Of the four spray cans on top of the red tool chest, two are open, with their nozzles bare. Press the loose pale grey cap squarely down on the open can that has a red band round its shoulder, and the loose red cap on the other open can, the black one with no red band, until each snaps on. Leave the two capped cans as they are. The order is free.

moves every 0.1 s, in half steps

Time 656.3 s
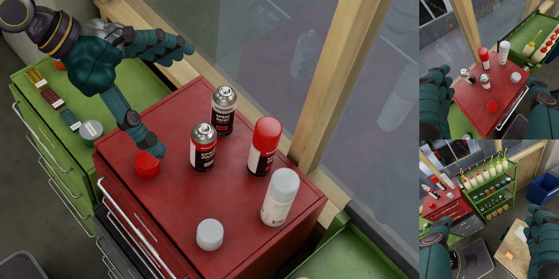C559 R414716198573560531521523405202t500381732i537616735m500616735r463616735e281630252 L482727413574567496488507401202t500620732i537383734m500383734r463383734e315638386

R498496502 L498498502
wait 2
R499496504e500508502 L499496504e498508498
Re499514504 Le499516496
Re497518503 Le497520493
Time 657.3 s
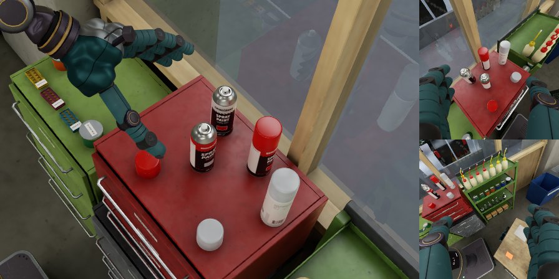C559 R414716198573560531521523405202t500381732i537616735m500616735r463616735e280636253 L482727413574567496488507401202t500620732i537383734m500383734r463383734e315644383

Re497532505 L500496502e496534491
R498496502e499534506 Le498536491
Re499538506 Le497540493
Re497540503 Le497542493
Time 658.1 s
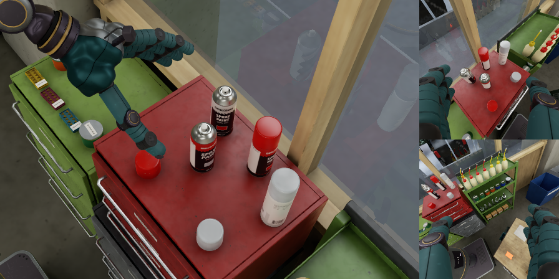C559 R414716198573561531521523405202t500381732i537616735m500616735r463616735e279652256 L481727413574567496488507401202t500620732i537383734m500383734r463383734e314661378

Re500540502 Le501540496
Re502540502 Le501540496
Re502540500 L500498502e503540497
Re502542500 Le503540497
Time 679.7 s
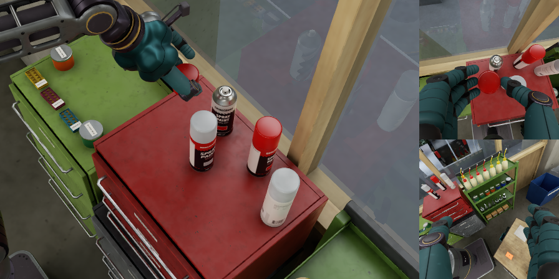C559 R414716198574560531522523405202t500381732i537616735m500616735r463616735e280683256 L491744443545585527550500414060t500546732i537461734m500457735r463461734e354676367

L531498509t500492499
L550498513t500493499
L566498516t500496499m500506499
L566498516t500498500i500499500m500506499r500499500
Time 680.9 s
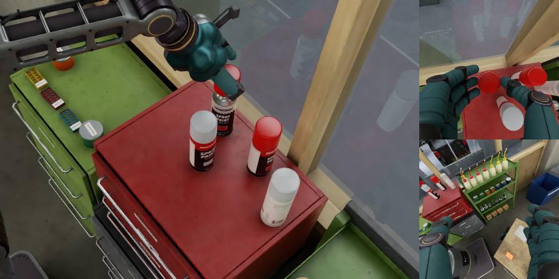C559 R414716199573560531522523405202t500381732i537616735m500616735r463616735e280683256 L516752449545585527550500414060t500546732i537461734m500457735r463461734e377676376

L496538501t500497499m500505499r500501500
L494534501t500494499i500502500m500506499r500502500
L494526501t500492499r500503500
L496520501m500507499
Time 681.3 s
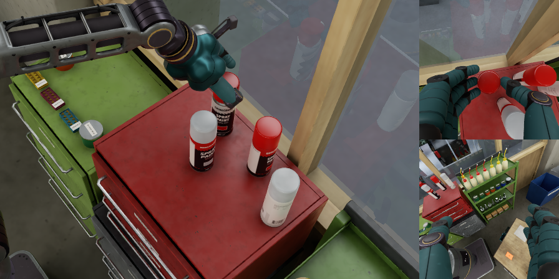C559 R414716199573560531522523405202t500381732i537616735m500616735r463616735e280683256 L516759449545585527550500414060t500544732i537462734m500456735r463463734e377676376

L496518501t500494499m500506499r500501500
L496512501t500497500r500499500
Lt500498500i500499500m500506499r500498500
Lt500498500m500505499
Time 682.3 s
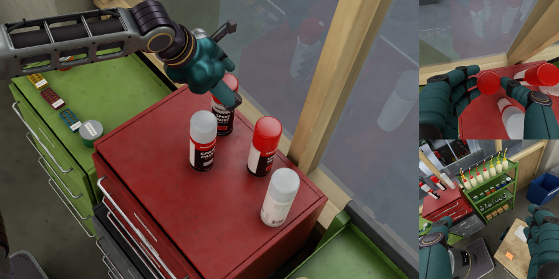C559 R414716199573560531522523405202t500381732i537616735m500616735r463616735e280683256 L516761449545585527550500414059t500544731i537463734m500456735r463463734e377676376

Lm500519495
L498500502t500477493i500505499m500522495r500509498
Lm500523495
hold
L498502502
L498508502
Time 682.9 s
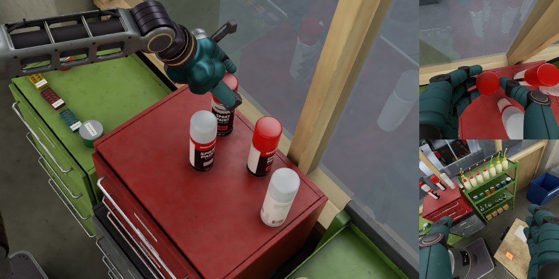C559 R414716199574560531522523405202t500381732i537616735m500616735r463616735e280683256 L516761449545585527550500414058t500542731i537470732m500455735r463466733e377676376

L498516502501500504500
L498522502
L497530503501500504500
L497534503t500477493m500519496
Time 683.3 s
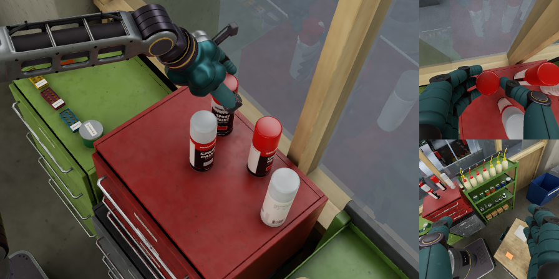C559 R414716198574560531522523405202t500381732i537616735m500616735r463616735e280683256 L516762448545585528550503414058t500541731i537470732m500455735r463466733e378676376

L497538505
L496538507
L496538507497500505500
hold
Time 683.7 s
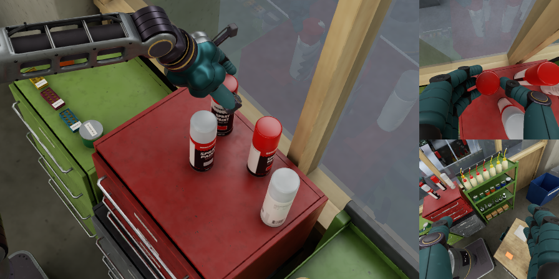C559 R414716198574560531522523405202t500381732i537616735m500616735r463616735e280683256 L516762448545585529550503414058t500541731i537470732m500455735r463466733e378676376

hold
L496526507
L496514507
L498504508
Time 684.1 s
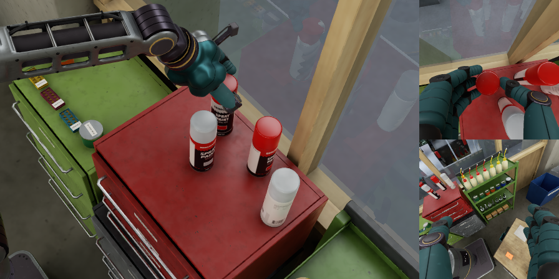C559 R414716198574560531522523405202t500381732i537616735m500616735r463616735e280683256 L516762448544585528550503414058t500541731i537470732m500455735r463466733e378676376

L499496506
L497490503
L498486502
hold
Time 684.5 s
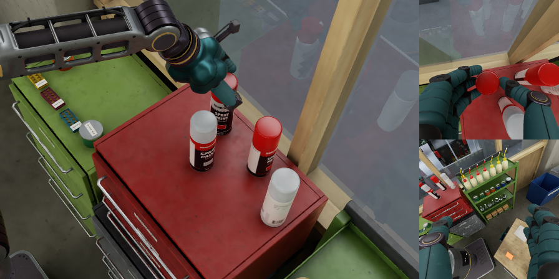C559 R415716199573560531522523405202t500381732i537616735m500616735r463616735e280683256 L516761449543586527550503414058t500541731i537470732m500454736r463465734e379676377

L498488500
hold
hold
hold
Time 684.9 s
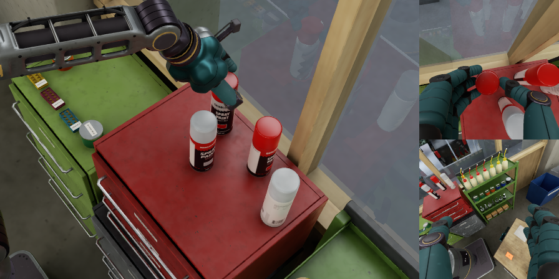C559 R414716199573560531522523405202t500381732i537616735m500616735r463616735e280683256 L516760449543586527550503414058t500541731i537470732m500454736r463465734e379676377

L496500499t500483495m500516496r500507498
L496504499t500494499i500501500m500505499r500502499
L496504501t500501500i500499500m500499500r500499500
L494502501t500501500i500499500m500499500r500499500
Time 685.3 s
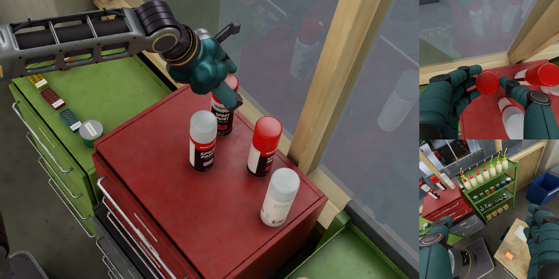C559 R414716199573560531522523405202t500381732i537616735m500616735r463616735e280683256 L516761449543586528550503414062t500542731i537469733m500453736r463464734e379676377

Lt500502500i500498500m500498500r500498500
Lt500502500i500497500m500498500r500497500
Lt500505500i500491501m500495500r500492501
L498496502t500513500i500482501m500491499r500485500
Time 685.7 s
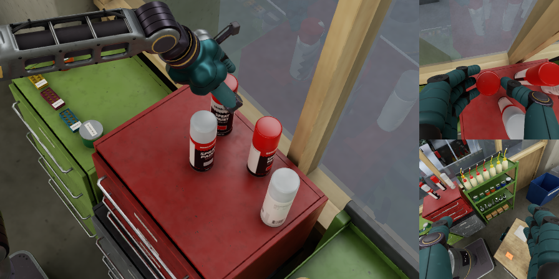C559 R414716199573560531522523405202t500381732i537616735m500616735r463616735e280683256 L516762449543586528550503414070t500547731i537462733m500449736r463459734e379676377

L498484502t500521500i500478501m500488499r500482500
L496470501t500524500i500479501m500486499r500482500
L496452499t500512500m500492499
L493436496t500503500m500498499
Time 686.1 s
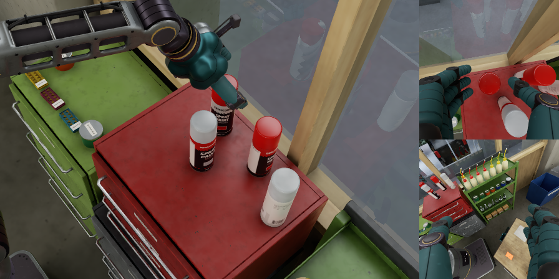C559 R414716199573560531522523405202t500381732i537616735m500616735r463616735e280683256 L516755449543586528550503414104t500568731i537439734m500436734r463439734e378676376

L482422490t500498500i500497500m500502500
L467416483
L447426472r500499500
L429442460
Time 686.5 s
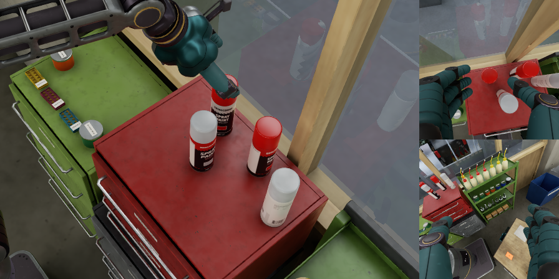C559 R415716199573560531522523405202t500381732i537616735m500616735r463616735e280683256 L510741445543586528550503414101t500566731i537438734m500437734r463438734e372675374

L420456454
L416462453
L423468457
L434474463
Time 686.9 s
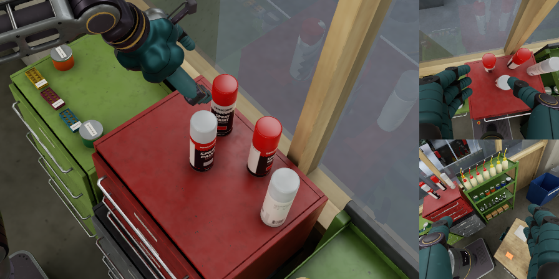C559 R414716198573560531522523405202t500381732i537616735m500616735r463616735e281683256 L492732434544585529550503414100t500566731i537438734m500438735r463438734e355676366

L452482475
L467488485
hold
L494498501
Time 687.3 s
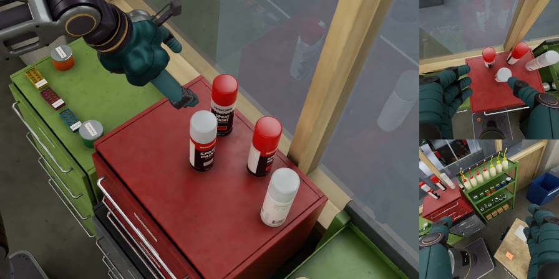C559 R414716198573560531522523405202t500381732i537616735m500616735r463616735e281683256 L486730430544585528550503414100t500566731i537438734m500438735r463438734e348677363

hold
hold
hold
L498498502
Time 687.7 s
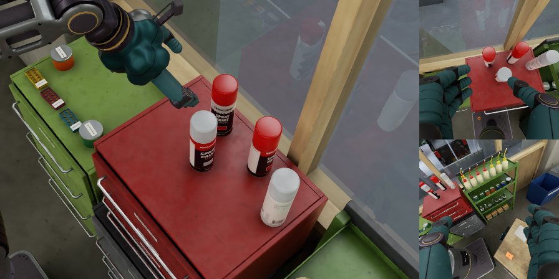C559 R414716199574560531522523405202t500381732i537616735m500616735r463616735e280683256 L486730430543586528550503414100t500566731i537438734m500438735r463438734e349677363

hold
hold
hold
hold
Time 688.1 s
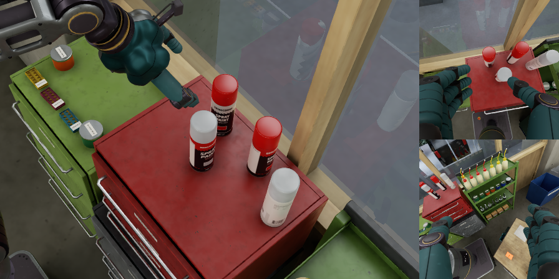C559 R414716198574560531522523405202t500381732i537616735m500616735r463616735e280683256 L486730430543586528550503414100t500566731i537438734m500438735r463438734e349677363

hold
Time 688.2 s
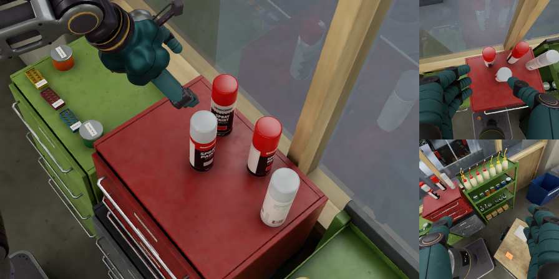C559 R414716198574560531522523405202t500381732i537616735m500616735r463616735e280683256 L486730430543586528550503414100t500566731i537438734m500438735r463438734e349677363

hold
hold
hold
hold
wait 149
done
